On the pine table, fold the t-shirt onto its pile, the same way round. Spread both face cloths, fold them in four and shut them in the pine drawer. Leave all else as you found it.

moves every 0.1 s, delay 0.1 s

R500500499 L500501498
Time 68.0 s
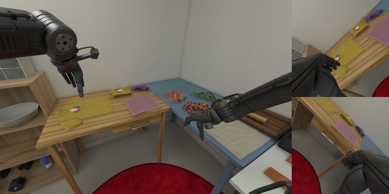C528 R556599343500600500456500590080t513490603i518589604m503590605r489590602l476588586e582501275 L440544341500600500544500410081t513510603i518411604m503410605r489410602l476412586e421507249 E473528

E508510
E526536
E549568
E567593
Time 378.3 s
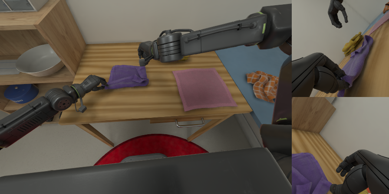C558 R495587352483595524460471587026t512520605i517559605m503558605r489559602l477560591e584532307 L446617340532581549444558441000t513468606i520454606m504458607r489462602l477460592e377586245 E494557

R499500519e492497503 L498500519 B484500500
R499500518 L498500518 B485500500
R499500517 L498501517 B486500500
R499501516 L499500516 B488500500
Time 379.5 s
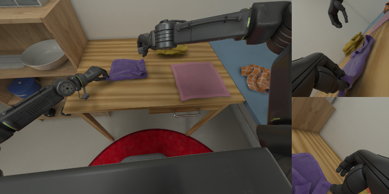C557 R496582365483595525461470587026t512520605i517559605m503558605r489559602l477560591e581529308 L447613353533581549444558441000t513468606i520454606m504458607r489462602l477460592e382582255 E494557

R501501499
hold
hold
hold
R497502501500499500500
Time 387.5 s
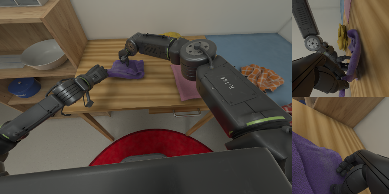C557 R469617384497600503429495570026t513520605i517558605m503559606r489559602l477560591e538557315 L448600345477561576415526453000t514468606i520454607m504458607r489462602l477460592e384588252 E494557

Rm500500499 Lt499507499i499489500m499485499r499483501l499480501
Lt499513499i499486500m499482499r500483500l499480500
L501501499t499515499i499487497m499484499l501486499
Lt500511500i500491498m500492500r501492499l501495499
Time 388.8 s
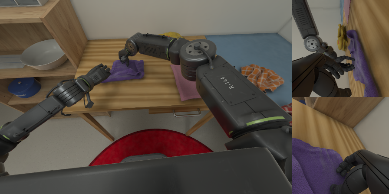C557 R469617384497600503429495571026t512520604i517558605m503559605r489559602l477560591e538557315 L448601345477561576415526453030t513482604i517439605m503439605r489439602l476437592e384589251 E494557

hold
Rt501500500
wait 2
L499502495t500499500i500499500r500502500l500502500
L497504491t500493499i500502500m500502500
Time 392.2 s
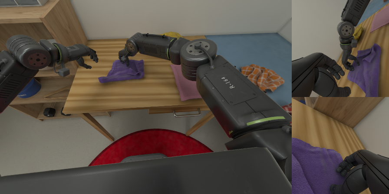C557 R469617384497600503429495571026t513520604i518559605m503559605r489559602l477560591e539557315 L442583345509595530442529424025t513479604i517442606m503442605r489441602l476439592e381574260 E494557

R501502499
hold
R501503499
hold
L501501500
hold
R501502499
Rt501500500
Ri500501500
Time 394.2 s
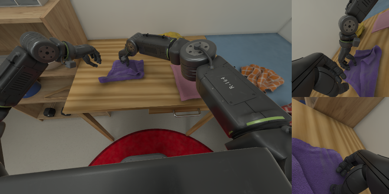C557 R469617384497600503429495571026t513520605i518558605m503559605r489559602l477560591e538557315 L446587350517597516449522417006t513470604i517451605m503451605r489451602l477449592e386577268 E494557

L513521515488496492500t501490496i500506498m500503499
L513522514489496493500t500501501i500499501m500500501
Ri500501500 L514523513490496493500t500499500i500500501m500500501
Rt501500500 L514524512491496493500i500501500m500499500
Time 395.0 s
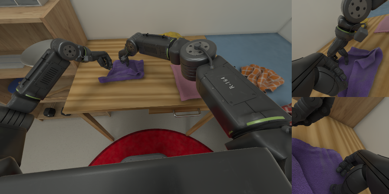C557 R469617384497600503429496571026t513520605i518559605m503559605r489559602l477560591e538557315 L454601358532595495459509409001t513467603i517454605m503452605r489451602l477449592e396584277 E494557

L514526506495498495500
Rt501500499 L512521504
L509517503498499497500
L506512501
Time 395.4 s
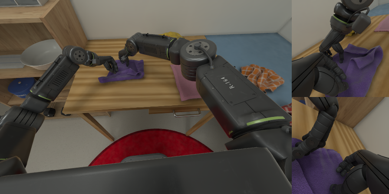C557 R469617384497600503429496571026t513520605i518559605m503559605r489559602l477560591e538557315 L459610361538592489461505408005t513469604i517452605m503452605r489451602l477449592e401588279 E494557

L504507500
Ri500499500r500498500l500499500
R501502498t500506499i500496499m500499500r500494500l500495500
R501503498t501512498i500493499m500497500
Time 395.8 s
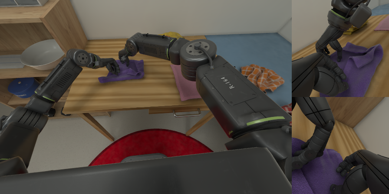C557 R469617384497600503429495571026t513520604i518559605m503559605r489559602l477560591e538557315 L461613361540591488462505408005t513469604i517452605m503452605r489451602l477449592e402589279 E494557

Rt501515496i500492498m500497499
Rt501511498m500497500r500498500l500498500
Rt500503500i500498500m500498500r500497500l500497500
Rt500497502i500500501
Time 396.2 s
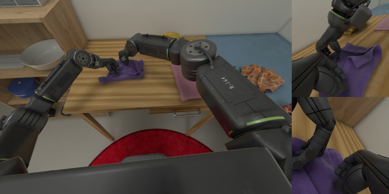C557 R469617384497600503429495570008t514532601i518551604m503556604r489553602l477555591e538557315 L461613361540591489462505408005t513469604i517452605m503452605r489451602l477449592e402589279 E494557

R501502499t499495502i500501501r500497500l500497500
Rt499495502m500499501r500497500l500497500
hold
Rt499495502 L501501500
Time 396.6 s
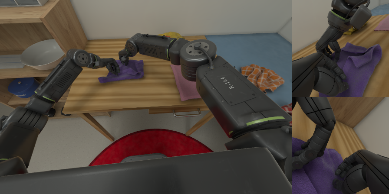C557 R469617384497600504429495570010t513530603i518551604m504554605r489549603l477551591e538557315 L461613361540591489462505408005t513469604i517452605m503452605r489451602l477449592e402589279 E494557

Rr500499500l500499500 L501502500
Rr500499500l500499500
Rm500499500 L502502499
Rr500499500l500499500 L502503499
hold
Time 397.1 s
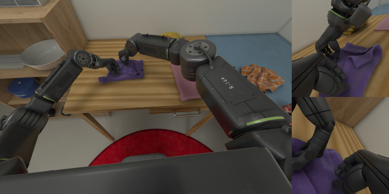C557 R469617384497600504429495571010t513530604i518551604m504554605r489548603l477550591e538557315 L461613361540591489462505408005t513469604i517452605m503452605r489451602l477449592e402589279 E494557

L502503499
hold
L502502499
L502502499
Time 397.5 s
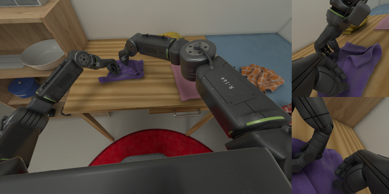C557 R469617384497600503429495571010t513530604i518551604m504553605r489548603l476549591e538557315 L461614361540591489462505408005t513469604i517452605m503452605r489451602l477449592e402590279 E494557

hold
hold
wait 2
L501502498
L501502496
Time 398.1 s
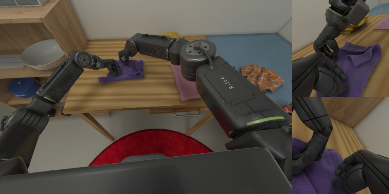C557 R469617384497600503429495571010t513530604i518551604m504553605r489548603l476549591e538557315 L461614361540591489462505408005t513469604i517452605m503452605r489451602l477449592e403590279 E494557

L502502494
L502502492
L502503489
L502503487r500499500
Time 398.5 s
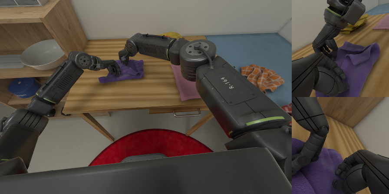C557 R469617384497600503429495571010t513530604i518551604m504553605r489548603l476549591e538557315 L462615360540591489462505408005t513469604i517452605m503451605r489451602l477449592e402590278 E494557

L503503485
L503502485
Ri500500501 L503502485
L502502485
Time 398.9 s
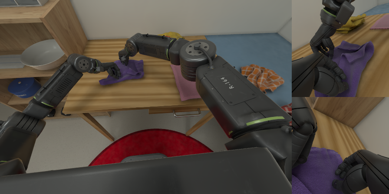C557 R469617384497600503429495571010t513530604i518551604m504553605r489548603l476549591e538557315 L462615356540591489462505408005t513469604i517452605m503451605r489450602l477449592e400591275 E494557

Rr500499500l500499500 L502501485r500502500
R502503499m500499500 L501501485r501503500
Rt499498500 L501501484
L502501485r501504500
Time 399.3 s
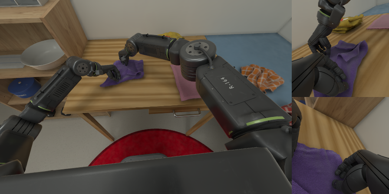C557 R469617384497600503429495570010t513529604i518551605m504553605r489547603l476549591e538557315 L462615351539591489462505408005t513469604i517452605m503451606r489449603l477449592e397592272 E494557

L502500485m500501499r500504499
L502500485
R502502499 L502501485
L501501485
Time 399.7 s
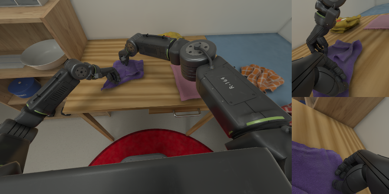C557 R469617384497600503429495570010t513529603i518551605m504552605r489547603l476548591e538557315 L463615347540591489462505408005t513469604i517452605m503451605r490451603l477449592e395592269 E494557

R502503499 L502501485
L502501485m500500501
L503502485r500500499
L503502485
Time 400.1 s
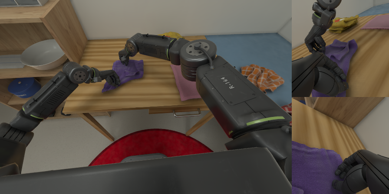C557 R469617384497600503429495570010t513529603i518551605m504552605r489547603l476548591e538557315 L463615341540591489462505408005t513469604i517452605m503452605r490452602l477449592e393592265 E494557

L503503485
L502502485
L502502485r500500501
L502501485m500500499
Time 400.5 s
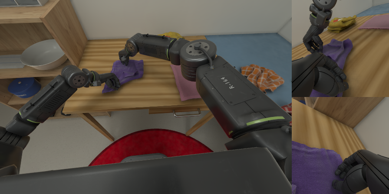C557 R469617384497600503429495570010t513529603i518551605m504552605r489547603l476548591e538557315 L463615337540591489462505408005t513469604i517452605m503451606r490451601l477449592e391592263 E494557

L502501485
L502501485
L502501485r500503499
L502501485
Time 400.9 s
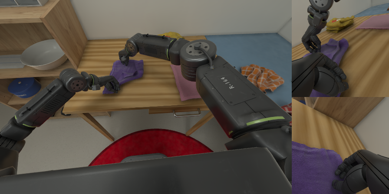C557 R469617384497600503429495570010t513529603i518551605m504552605r489547603l476548591e538557315 L464615333539591489462505408005t513469604i517452605m503452605r489449603l477449592e389592260 E494557

L501501487r500504499
L501500488r500503499
L501500491r500503499
L501501493
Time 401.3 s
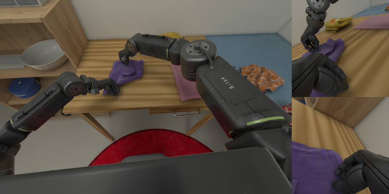C557 R469617384497600503429495570010t513529603i518551605m504552605r489547603l476548591e538557315 L464615328540591489462505408005t513469604i517452605m503451605r489450603l477449592e388591257 E494557

L501501496
Lr500499500
hold
hold
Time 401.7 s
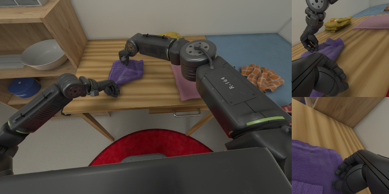C557 R469617384497600503429495570010t513529603i518551605m504552605r489547603l476548591e538557315 L464615326540591489462505408005t513469604i517452605m503451605r489453602l477449592e387591256 E494557

hold
R503498499500500501500t500503500i500497499m500498500 L501497500r500499500
R504494499499500502500t501511497i500493498m500496499 L500492501501499501500
R505487498498500503500t502519493i499489496m500494498 L498486502503499503500
R506481498496500504500t502519492i499490496m500494498r500499500l500499500 L497481504504499504500
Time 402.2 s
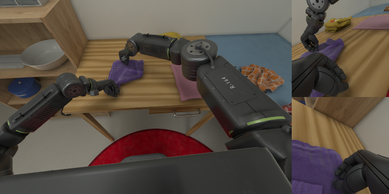C557 R469616384496600503429495571005t513531603i518549605m504551605r489547603l476548591e539557316 L464614326540591489462505408005t513469604i517452605m503451605r489451602l477449592e387590256 E494557

R508478497495500505500i499492497r500498500l500498500 L495478506505499504500
R510479496495500505500t499490504i500503501m500502502r500503500l501503500 L493479509504499503500
R508485497496500504500t500496502i501500500r500499500l501499500 L494485507503499502500
Rt500490504i501502501r500503500l500504500 L497492504
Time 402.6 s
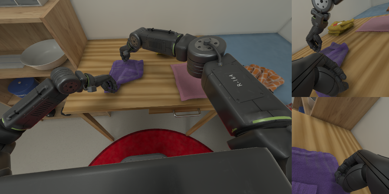C557 R471610383491600498430495571000t513540601i517547604m504546603r489546603l476547591e544554316 L462607328536593494463508407005t513469604i517452605m503451605r489451602l477449592e386588258 E494557

Rl500502500
hold
hold
hold
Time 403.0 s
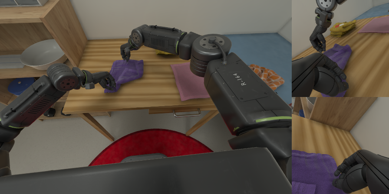C557 R472608383489599496430495571005t513531604i518549605m504549605r489548603l477550591e546554316 L461605330535593495463509407005t513469604i517452605m503451605r489451602l477449592e386587258 E494557

L502502499
L502504499
L502505499
L502505499
L503504499
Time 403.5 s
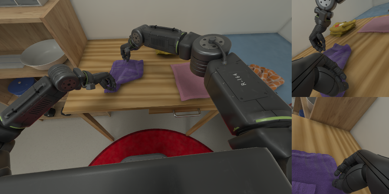C557 R472608383489599496430495571006t513530605i518549605m504549605r489549603l477551591e546554316 L461606330535593495463509407005t513469604i517452605m503451605r489451602l477449592e386587258 E494557

L503504499
L503505499
L502505499
L502505499
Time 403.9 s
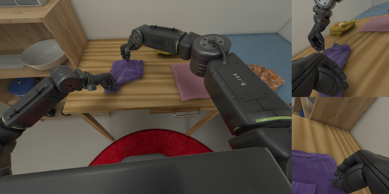C557 R472608383489599496430495571006t513530605i518549605m504549605r489549603l477551591e545554316 L462607329535593495463509407005t513469604i517452605m503451605r489451602l477449592e386588258 E494557

L502504499
hold
hold
hold
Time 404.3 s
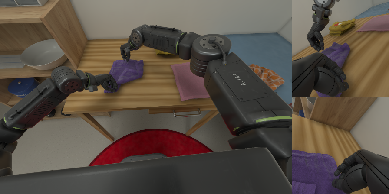C557 R472608383489599496430495571006t513530605i518549605m504549605r489549603l477551591e545554316 L462608329535593495463509407005t513469604i517452605m503451605r489451602l477449592e387589258 E494557

R503499498499500501500 L497499501
R505498498499500502500 L494496505
R508496497497500503500 L489493510
R510495496496499504500 L485491514
R511495495495499505500 L481489518
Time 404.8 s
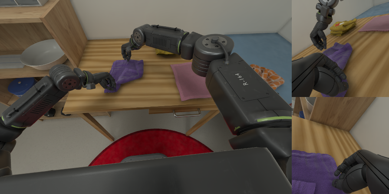C557 R473607383488599495430495571006t513530605i518549605m504549605r489549603l477551591e547554316 L460607331535593495463509407005t513469604i517452605m503451605r489451602l477449592e386588258 E494557

R513495494494499506500 L479488522
R513494493494499506500 L479489524
R512494493494499506500 L481490526
R510495493494499506500 L483491526501500500500
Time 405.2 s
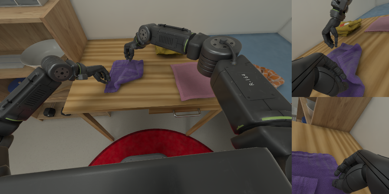C557 R477605381481597488429495571006t513530605i518549605m504549605r489549603l477551591e552555316 L453603339535593495463509407005t513469604i517452605m503451605r489451602l477449592e386585261 E494557

R509497492494499505500 L485493526
R508498492495500505500 L488494527
R507499491496500504500 L490496527
R504499491496500504500 L493498528
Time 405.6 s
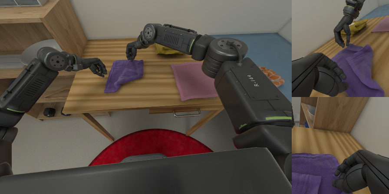C557 R479604379476596482429495570006t513530605i518549605m504549605r489549603l477551591e557556316 L448601347535593495463509408005t513469604i517452605m503451605r489451602l477449592e388584265 E494557

R503500490497499503500 L495499528
R500501489497499503500 L498501529
R499502488 L502503530
R496503487498500502500 L505506532
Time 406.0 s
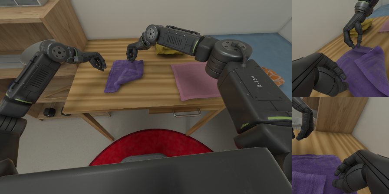C557 R479604375472594478429495570006t513530605i518549605m504549605r489549603l477551591e560557316 L446600358536593495463509408005t513469604i517452605m503451605r489451602l477449592e392584272 E494557

R494504486498500502500 L508509533
R491505486498500502500 L510511533
R490506486 L512512532
R490507487498500501500 L514514529
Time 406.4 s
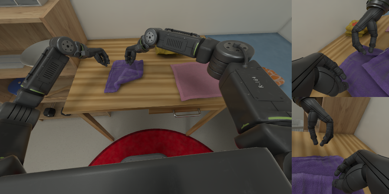C557 R477605371470593477429495570006t513530605i518549605m504549605r489549603l477551591e562557315 L448603369536593495463509408005t513469604i517452605m503451605r489451602l477449592e399584280 E494557

R491508489e496499500 L515515525
R493510491 L516516521
R494512493 L517518517
R495514494 L517518513
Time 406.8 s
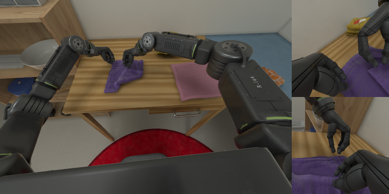C557 R474607368470592475429496570006t513530605i518549605m504549605r489549603l477551591e561557315 L452607376536593495463509408005t513469604i517452605m503451605r489451602l477449592e408583287 E494557

R497514495 L517517509
R498513496 L514514506
R499510498 L511512503
hold
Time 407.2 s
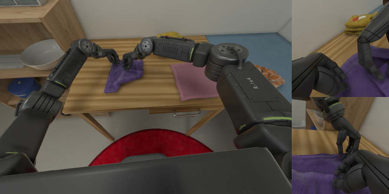C557 R473612367470592475429496570006t513530605i518549605m504549605r489549603l477551591e560559315 L458613380535593495463509408005t513469604i517452605m503451605r489451602l477449592e413584290 E494557

R500504499 L504504500
hold
hold
hold
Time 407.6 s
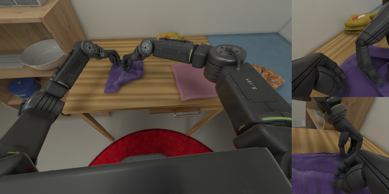C557 R472613367470592475429496570006t513530605i518549605m504549605r489549603l477551591e560560315 L459614381535593495463509407005t513469604i517452605m503451605r489451602l477449592e415585290 E494557

hold
hold
L500500498
hold
hold
L500500499
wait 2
L501501499
L501502499
L502504498
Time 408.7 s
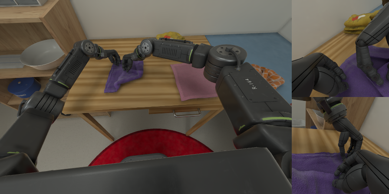C557 R472613367470592475429496570006t513530605i518549605m504549605r489549603l477551591e560560315 L459614381535593496463509407005t513469604i517452605m503451605r489451602l477449592e415585290 E494557

L502504498
L502505498
L502505499
L502505499
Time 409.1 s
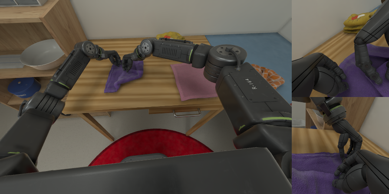C557 R472613367470592475429496570006t513530605i518549605m504549605r489549603l477551591e560560315 L460615381535593496463509407005t513469604i517452605m503451605r489451602l477449592e415585290 E494557

L503505499
L503505499m500500501r500500501
hold
hold
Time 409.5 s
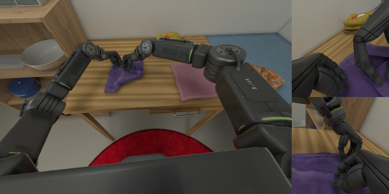C557 R473613367470592475429496570006t513530605i518549605m504549605r489549603l477551591e560560315 L460616381535594496463510407005t513469604i517452605m503452605r489452601l477449592e415586290 E494557

Lr500498502
hold
Lm500498501r500497502
hold
Lr500496502
L501505498
Lm500498501r500495502
hold
L501504498r499495502
R500501499 Lm499498501r499495502
hold
Lr499495502
Lm500498501
Lr499494502
R501502499
hold
R502502499
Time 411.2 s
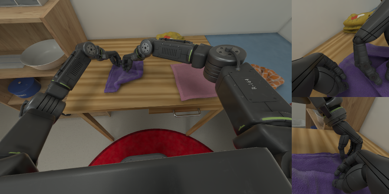C557 R472613367470592475429496570006t513530605i518549605m504549605r489549603l477551591e559561316 L460616381535594496463510407005t513470604i517452605m503451605r490451602l477449592e415586290 E494557

R503501498
R504501496 Lm500498500
R506501494
R508501492
